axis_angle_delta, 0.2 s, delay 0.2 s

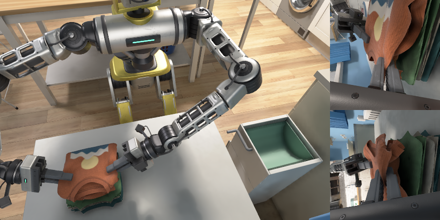R 440 -307 814, 25 91 -32, 20 -37 -91, 8. L 442 -176 813, 14 -93 -35, 20 37 -91, 6. Base. Camera 727 -79 1439, -60 15 -79, 24 97 1

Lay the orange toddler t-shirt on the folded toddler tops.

right position: 0.7 -0.1 -1.1; rotation: -0.36 0.93 -0.09 4.0; gripper: 0.8
left position: 0.6 -0.1 -1.1; rotation: 0.34 0.93 0.14 3.7; gripper: 0.5
base: 0.0 0.0 0.0
